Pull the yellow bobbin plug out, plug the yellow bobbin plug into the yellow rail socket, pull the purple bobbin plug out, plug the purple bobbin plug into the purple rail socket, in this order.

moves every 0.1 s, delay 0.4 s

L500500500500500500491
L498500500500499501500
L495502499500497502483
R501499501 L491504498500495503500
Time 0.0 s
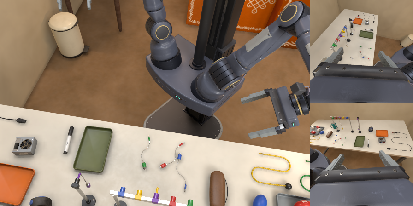C555 R414672492507550414400501493110e486630530 L567667354416554500501500600110e617638432

L485508497500493504474
L479511496501491505500
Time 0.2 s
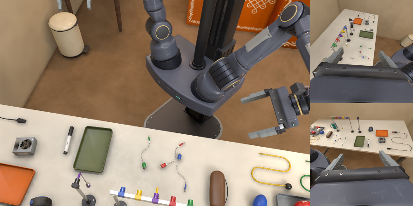C555 R414672491507550414400501493110e486630530 L566667354415553500500500600110e617638432

L474514495502490506491
L470516494503489506500
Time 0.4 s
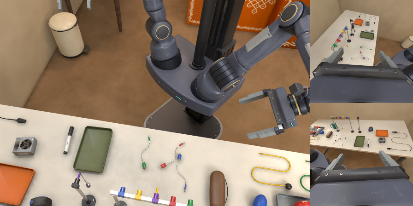C555 R414672491507550414400501492110e486630530 L565668354414552497497500600099e618638433

R500500500 L467518494503488505491
L466518494503487504500
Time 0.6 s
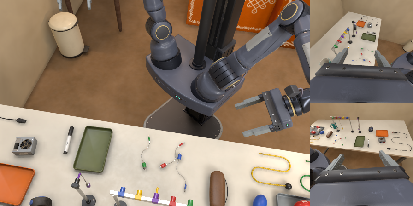C555 R414672492507550414400501492110e486630530 L560670353413549493491499600084e618638435

L466518493504486504492
L467519493505485503500
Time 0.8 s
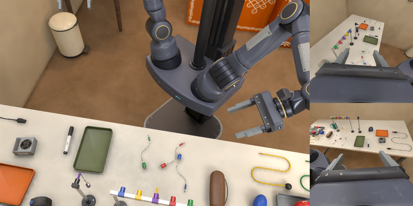C555 R414672492507550414400501492110e486630530 L554673351412545487484497599076e618638436

L467520493505484502491
L467520493505483502500
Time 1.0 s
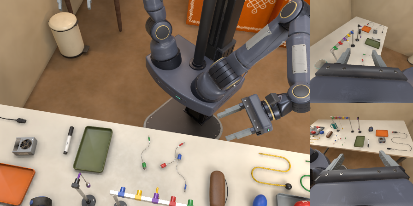C555 R414672492507550414400501493110e486630530 L549676350412543482477494597067e618638436

L467520493505483501492
L468521492505482500500
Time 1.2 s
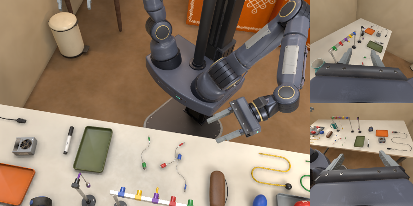C555 R414672492507550414400501493110e486630530 L542680349413542474468491594059e618638436

L468521492505482499491
L469521491504482498500
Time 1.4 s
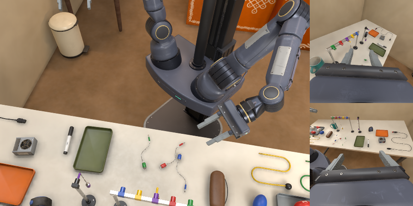C555 R414672492507550414400501493110e486630530 L533685347417542464455486588050e616637435

L470522489503481497491
L471523486502480496500
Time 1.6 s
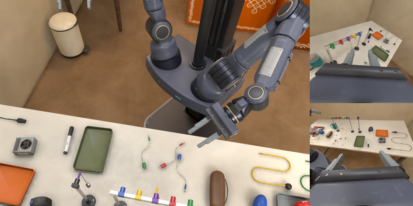C555 R414672492507550414400501493110e486630530 L528688346420543458447483583042e615636434

L474523484502481496500
L476524482501481495500
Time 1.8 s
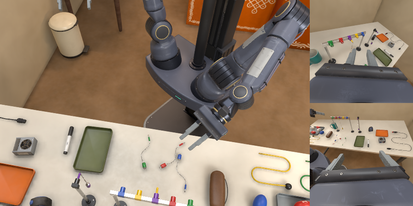C555 R414672492507550414400501493110e486630530 L522693344426545450437481575033e611635430

L480523480499482494500e458501462
L483523478498482494500
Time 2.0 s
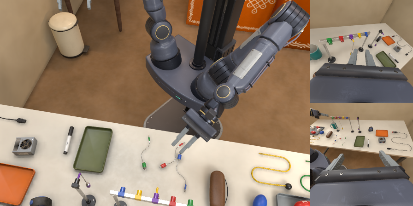C555 R414672492507550414400501493110e486630530 L515697342435548441427481566024e606633425

L489522476497482494500
L491517478496483494500
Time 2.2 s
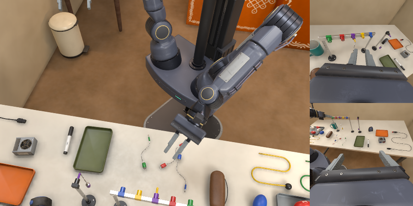C555 R414672492507550414400501493110e486630530 L509704337448551432416484552024e593631415

L496514480495485494500
L499510485496489495500
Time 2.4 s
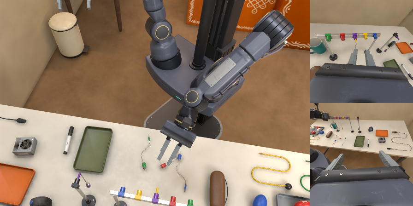C555 R414672492507550414400501493110e486630530 L505709332460553425409488541024e585632406

L500507489497493496500
L501503494499496498500
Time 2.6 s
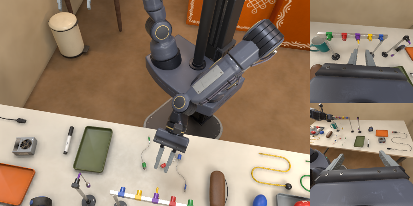C555 R414672491507550414400501493110e486630530 L503713327471552420405493530024e576634400

hold
hold
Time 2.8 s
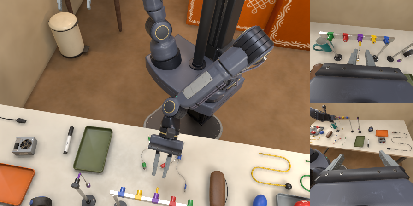C555 R414672492507550414400501493110e486630530 L502715325479551417403497523024e572635398

hold
hold
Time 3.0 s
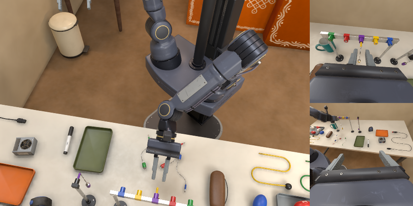C555 R414672492507550414400501493110e486630530 L502716322484550415402500518024e567636395

hold
L501498500
hold
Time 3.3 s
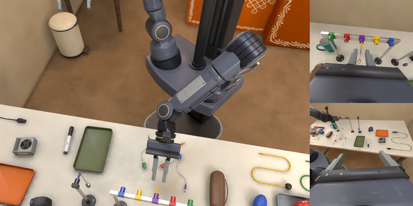C555 R414672492507550414400501492110e486630530 L502716322484550415402500518024e567636395

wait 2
L501501496
L500502491
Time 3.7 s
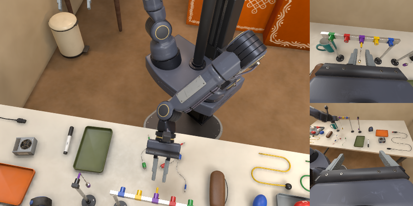C555 R414672492507550414400501492110e486630530 L502716322484550415402500518024e567636395

L500503486
L499503484
L499503486
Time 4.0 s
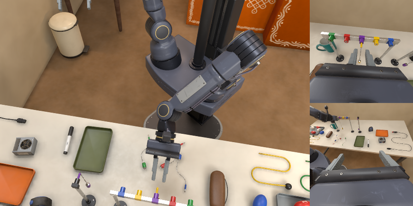C555 R414672492507550414400501492110e486630530 L502716322484550415402500518024e567637395

L499503491
L500501495
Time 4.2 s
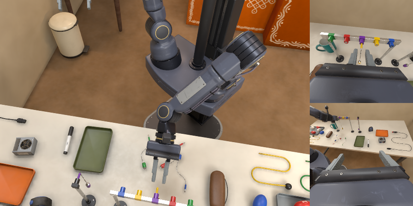C555 R414672492507550414400501492110e486630530 L502717320484550415402500518024e566637394

hold
hold
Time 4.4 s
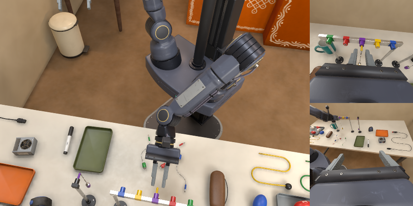C555 R414672492507550414400501492110e486630530 L502718316485550415402500518024e565638392

L501499501499500500476
hold
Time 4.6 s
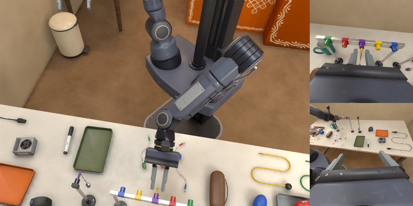C555 R414672492507550414400501492110e486630530 L501718315485550415402500518024e565639392

L501499501500500500500
hold
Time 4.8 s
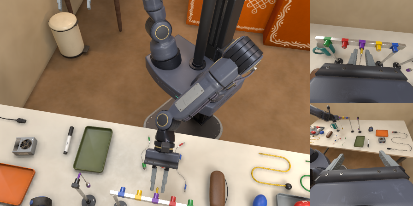C555 R414672492507550414400501492110e486630530 L501718314484550415402500518024e565639392

hold
hold
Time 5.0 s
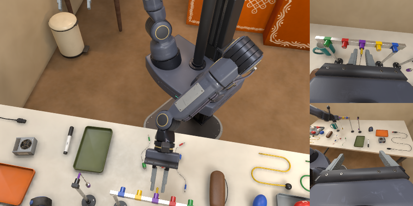C555 R414672492507550414400501492110e486630530 L501718315485550415402500518024e564639392

hold
hold
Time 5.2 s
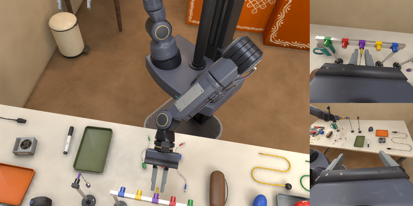C555 R414672492507550414400501492110e486630530 L501718315484550415402500518007e565639392

L502500504
L503500507
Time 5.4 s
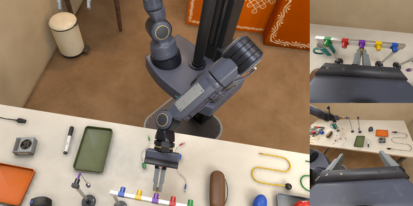C555 R414672492507550414400501492110e486630530 L501718315484550415402500518006e565639392

L503500512
L503499514
L501499515
L497499513
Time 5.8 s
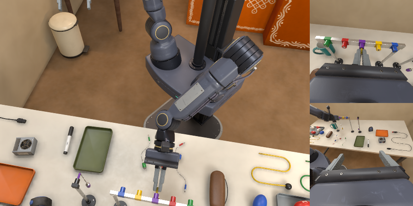C555 R414672491507550414400501492110e486630530 L501718315484550415402500518006e565639392

L492500513
L487500512
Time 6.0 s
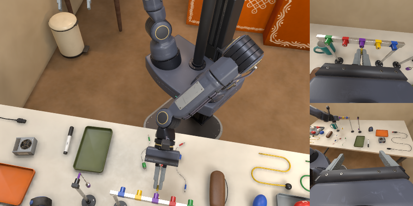C555 R414672492507550414400501492110e486630530 L502718317484550415402500518006e565638392

L484500508
L483499503
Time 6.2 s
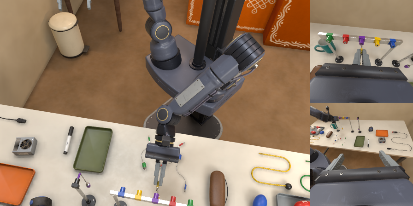C555 R414672492507550414400501492110e486630530 L501718321485550415402500518006e565637394

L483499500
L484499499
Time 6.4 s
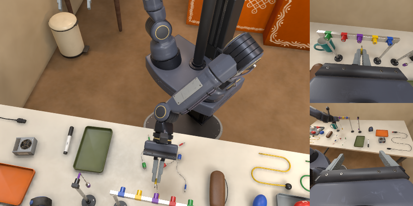C555 R414672492507550414400501492110e486630530 L499718323485550415402500518006e565638394

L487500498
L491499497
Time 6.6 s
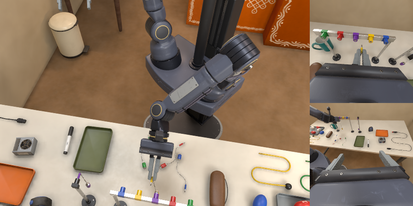C555 R414672492507550414400501492110e486630530 L496718324485550415402500518006e562638393

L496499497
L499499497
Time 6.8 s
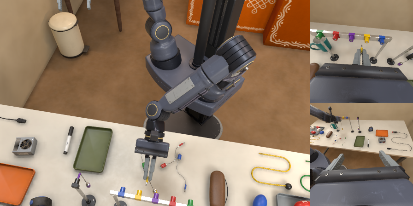C555 R414672492507550414400501493110e486630530 L492718324485550415402500518006e560639393

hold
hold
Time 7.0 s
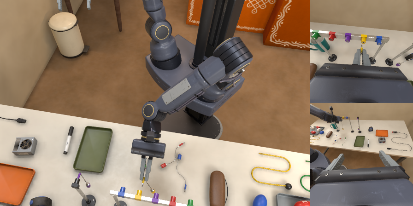C555 R414672492507550414400501492110e486630530 L489718323485550415402500518006e557640392

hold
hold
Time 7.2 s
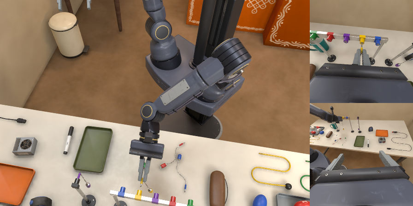C555 R414672492507550414400501492110e486630530 L488718323485550415402500518006e557640391

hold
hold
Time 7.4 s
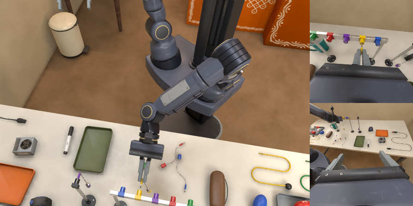C555 R414672492507550414400501492110e486630530 L488718322485550415402500518006e556640391

hold
hold
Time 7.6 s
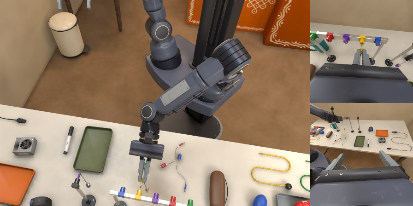C555 R414672492507550414400501492110e486630530 L488718322485550415402500518006e556640391

hold
hold
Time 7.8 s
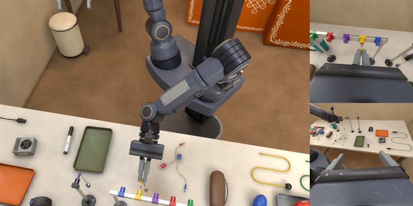C555 R414672492507550414400501492110e486630530 L488718322485550415402500518006e556640391

hold
hold
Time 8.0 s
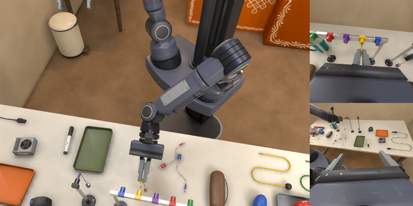C555 R414672492507550414400501492110e486630530 L488718322485550415402500518006e556640391

hold
hold
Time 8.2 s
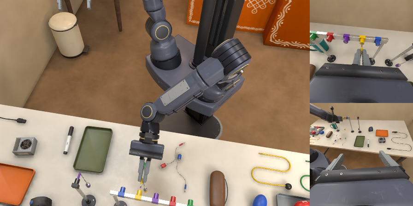C555 R414672492507550414400501492110e486630530 L488718322485550415402500518006e556640391

hold
hold
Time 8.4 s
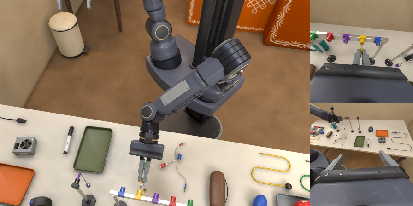C555 R414672492507550414400501492110e486630530 L488718322485550415402500518006e556640391

hold
hold
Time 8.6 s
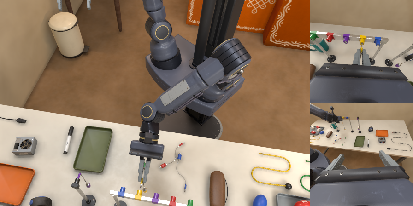C555 R414672492507550414400501492110e486630530 L488718322485550415402500518006e556640391

hold
hold
